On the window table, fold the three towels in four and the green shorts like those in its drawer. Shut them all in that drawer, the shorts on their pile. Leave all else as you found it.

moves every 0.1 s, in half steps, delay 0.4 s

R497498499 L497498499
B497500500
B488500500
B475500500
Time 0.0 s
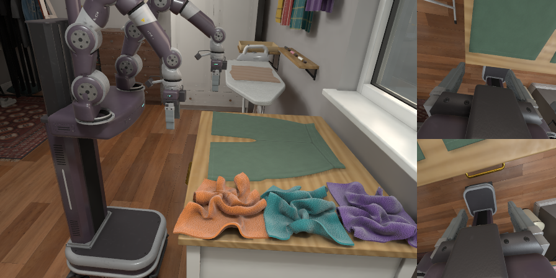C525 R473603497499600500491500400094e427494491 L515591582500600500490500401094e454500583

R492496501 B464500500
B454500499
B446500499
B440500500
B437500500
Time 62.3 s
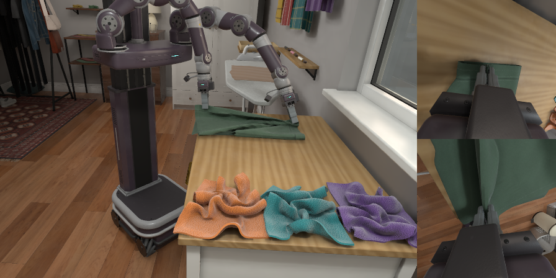C525 R502618582507599484484486402011e471497586 L605621552533587463489465407007e541523599

hold
hold
R497496503 L496498502
R494494507503500501500
R494492511505500502500
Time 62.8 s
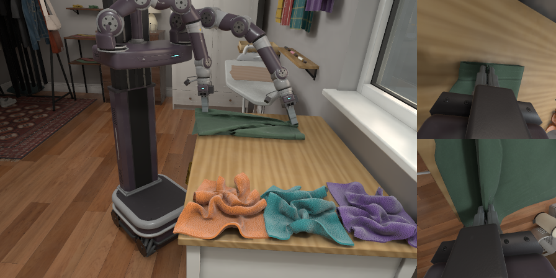C525 R503623585507599485485486402011e472502588 L605623553533587463489465407007e542524599

R493490514508500503500 L497498503
R490492517508500503500
R492496521506500504500
R492498523506500504500 L496498502
R493498520508500503500 L497498503
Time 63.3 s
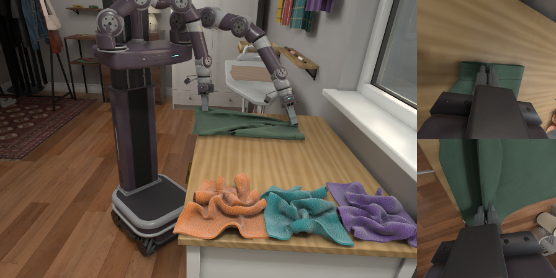C525 R502622586506599487485488402011e472500588 L605623553533587463489465407007e541524599

R494502518 L497498503
R496508515
R497508512
R495506509 L498498501
hold
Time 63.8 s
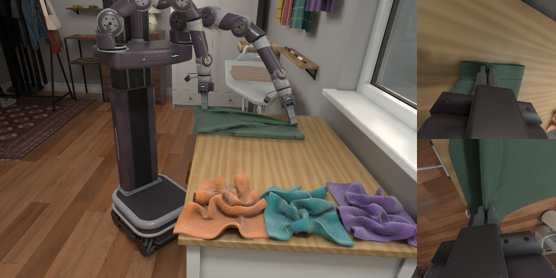C525 R502621592504600493484494401010e473499589 L604623554533587463489465407007e542524599

hold
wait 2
R496498506501498502510 L499494509499498498513
R495498513501498502535 L499492518499498498540
R496498521 L498492525
R498496525503500501505 L498492531500500500512
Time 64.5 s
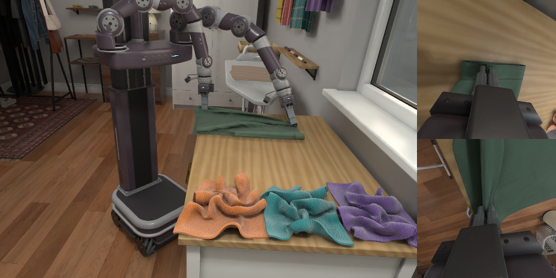C525 R502623594504600494485494401010e473501591 L604623554533587463489465407007e542524599

R498494527 L498490536
R498492527505500502504 L497488534500500500506
R498490527508500503500 L497488534
R499488522509500501500 L496486532
R498484516510500498500 L496482530
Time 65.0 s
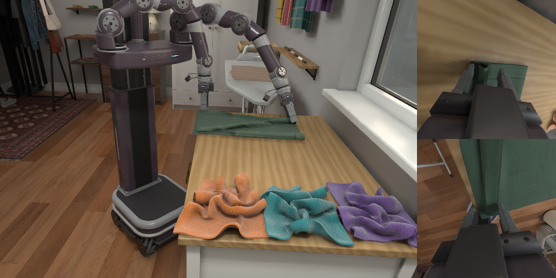C525 R502622598502600495485495401051e472501593 L605622559534586463489464407054e542522602

R498482512509500496500 L497478529
R499482507507500497500 L497476528
R501482506507500495500 L497476528
R499480503508500494500 L498474525
R497480499508500494500 L497472523
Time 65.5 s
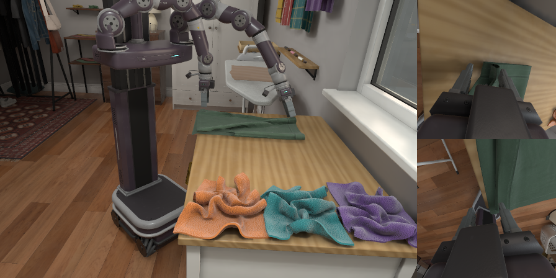C525 R502620604502600501485501401055e472499594 L605619568534586463489464407060e542517608

R499478492507500495500 L498468516
R499478487505500496500 L497468512
R497478484504500498500 L498466510
R498478486504500498500 L496466511
R496480486503500497500 L498466510
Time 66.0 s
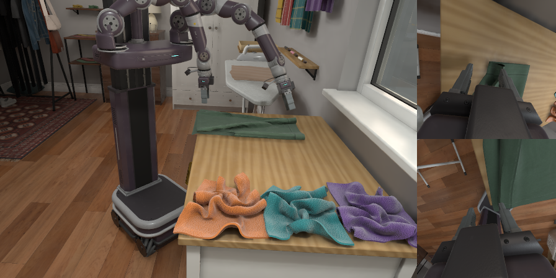C525 R502615606506599509486509401055e470494592 L605612575534586463489464407060e542510613

R497484488503500497500 L497472508
R496488491504500498500 L496478506
R498490494 L498484505
R498494496
hold
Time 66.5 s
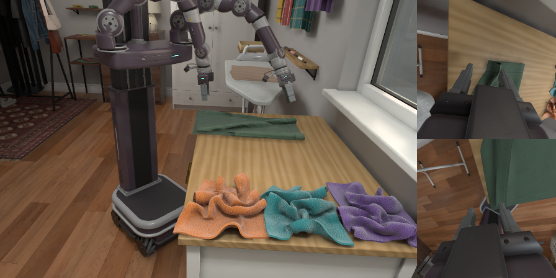C525 R502609602509599512486514402055e468489588 L605604578534586463489464407060e541503615

hold
hold
hold
hold
R496498500
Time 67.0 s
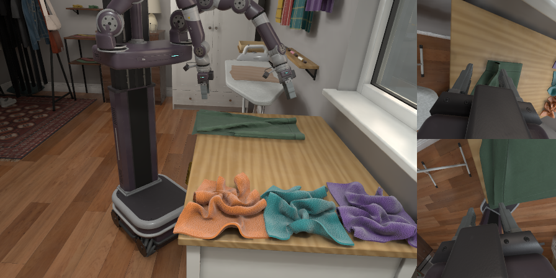C525 R502608600510599514486515402055e467488586 L606601579534586463489464407060e540500616

R494498501
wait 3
R503504492498500501500 L494502492504502498497
R509510485496502502496 L490506482510502498500
R515514480495502504500 L489510474514500496497
R518518477493502505496 L488512468515502496494
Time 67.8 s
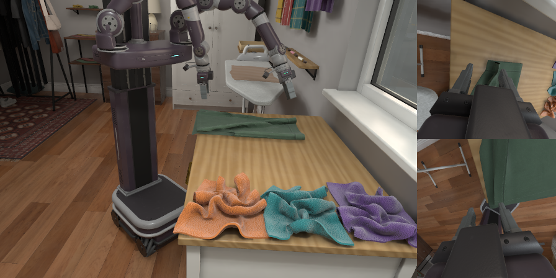C525 R502608600510599514486515402055e466488586 L606601579534586463489464407060e540500615

R519518474492504506500 L488514468516502497500
R521518473491504504497 L488514468516502497497
R521518473493502503500 L486514467515502496500
R519518474493502505497 L486514467517502495497
R519520474492504506500 L488518466517502495500
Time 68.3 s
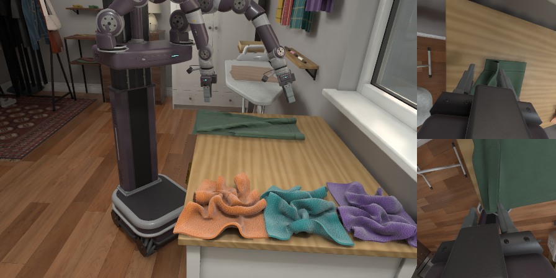C525 R506612596506599510484511402047e470491585 L603604573535589472487475404051e540500609

R518522477493504503500 L492522471515502496500
R513528484494502502500 L497532482
R509532492 L501540493504500498500
R503532497498500501500 L504540498
R499528498 L503534501
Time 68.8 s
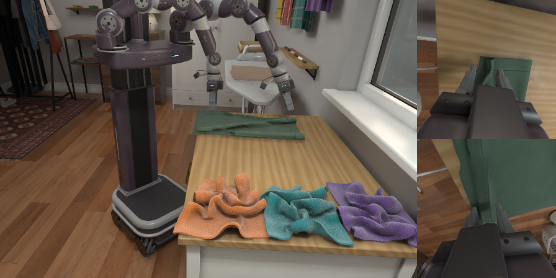C525 R512617588501600502480502402041e475499582 L600609564538591485484491402045e539504598

R497520499499500498500 L501526502
R496514500 L500516500
R496506502 L500506500
R498500501500500500497
hold
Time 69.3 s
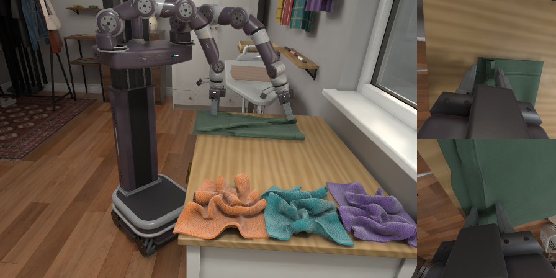C525 R514626586499600500480500402041e478508582 L602620562538592488484494402045e539515595

hold
hold
hold
R496500502500500500490 L496496500500500500488
R496500502500500500490
R497498499
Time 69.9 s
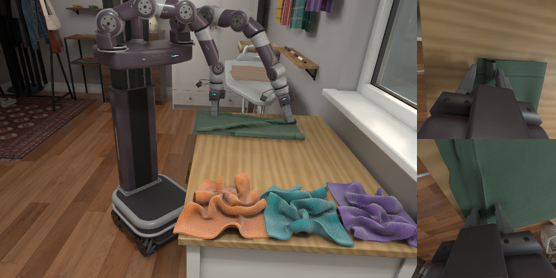C525 R514627586500600500480500402038e478510582 L602622562539591488484494402045e539518595

hold
R497498499500500500490 L498498501499500498489
R498498501500500500490
hold
L496498500
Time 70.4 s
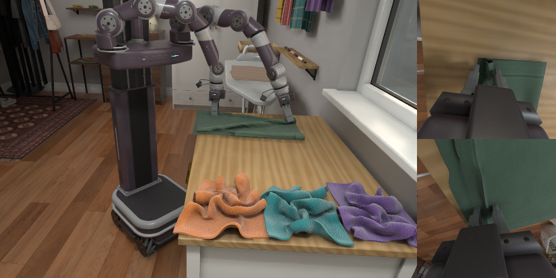C525 R514627586500600500480500402028e478510582 L602622562538591488484494402033e539517595

R496498500499500498491 L496498500500500500489
hold
hold
hold
hold
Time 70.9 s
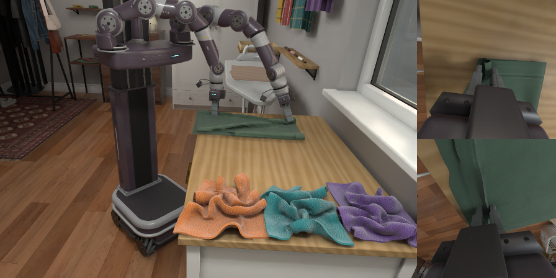C525 R514627587500600500480500402008e478510582 L602622562539591487484493402012e539517595

hold
R498498501500500500505
hold
hold
R497500499500500500497
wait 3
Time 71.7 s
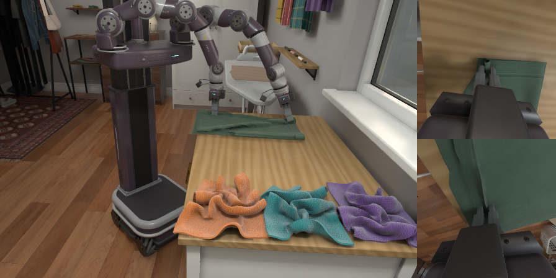C525 R514627587500600500480500402013e478510582 L602622562539591487484493402011e539518595

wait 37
R498498501500500500495 L496498502500500500494
R498498501500500500495 L496498502500500500494
hold
L497496499
hold
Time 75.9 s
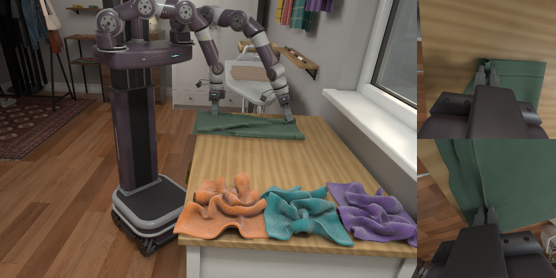C525 R514627586500600500480500402008e478510582 L602622562539591487484493402009e539518595

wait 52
R496494502 L496498502497500499500
R497488503 L497496503496500500500
R496482506 L497496503492502501500
R496480506 L497496503489502500500
R497480508 L495498504488502498500
R496482511 L498496505488502498500
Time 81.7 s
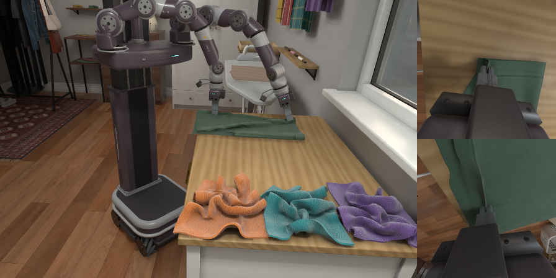C525 R514627587500600500480500402003e478510582 L602622562539591486484492402004e540517595

R496484515499500498500 L498496505489500500500
R496490517497498497500 L500496504487500501500
R497496519495498498500 L500498504487502501500
R498498520495498498500 L498498505487502501500
R498500520 L498500505487502501500
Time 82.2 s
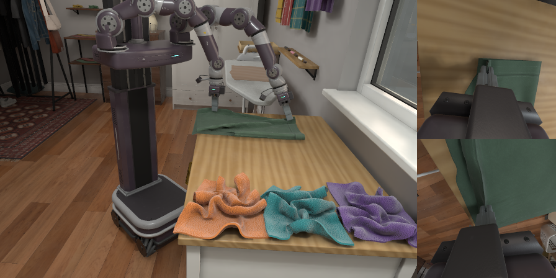C525 R514622589500600499480500402003e477506583 L602621563539589477482483403004e541516598

R495500519497498497500 L498504505488502503500
R497502519495498498500 L497506503491500504500
R497504519495498498500 L497504503491500504500
R496508517 L498504505488502503500
R497510512499498498500 L498504505488502503500
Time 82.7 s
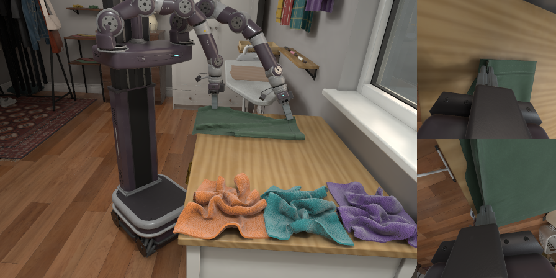C525 R514622594502600496482496402003e476505588 L603622565537587466482471406004e539520604

R498512510 L498504505491500504500
R498514505 L499502503491500504500
R498510501 L496502502492500501500
R498506501 L496500502496500500500
L498498501498500501500
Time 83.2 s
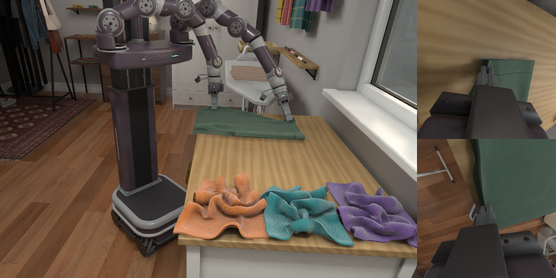C525 R514624599504600492483493402003e475508593 L603624566533584458482462409004e538525609

hold
hold
hold
R496498506 L497494508500500500506
R496498515500500500521 L497490514500500500523
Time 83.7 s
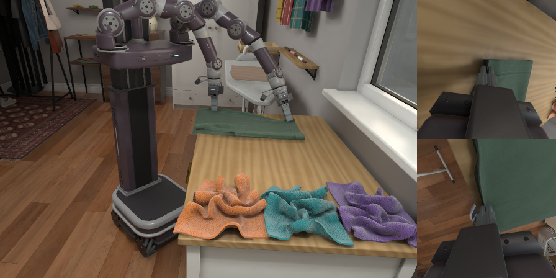C525 R514626599504600492483493402003e476510593 L603625566532583454483457411004e538528611

R498496520 L497486519
R499492522503500501517 L497482523
R499486518505500502500 L498480525
R498480512508500503504 L499480524500500500503
R498476505510500502500 L498482525
R496476502510500502503 L498480525500500500504
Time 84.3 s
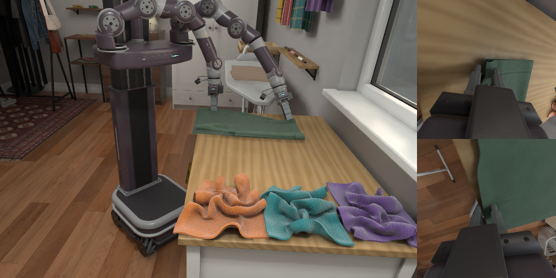C525 R514626602504600492483493402024e475510595 L603623569532583454483457411027e538526613

R498476494507500501500 L497474519
R496478486504500498504 L497470512500500500504
R497476484503500497500 L496470511
R497476482503500497504 L498470510500500500504
R497478484503500497500e498488490 L499470507e504472505
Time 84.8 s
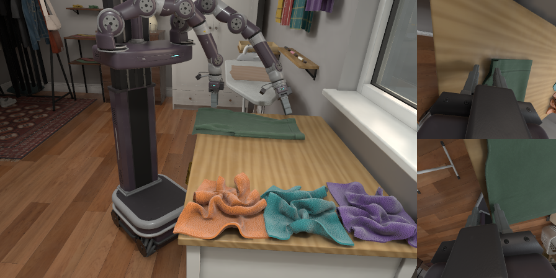C525 R514621605501600500483500401034e475506594 L604619576532583454483457411034e538521617

R497478484503500497504 L499468507502500499504
R499476483504500494500 L498468510
R498476481 L498468510500502500503
R496480485503500497500 L497472508
R497482488503500497504 L497476508
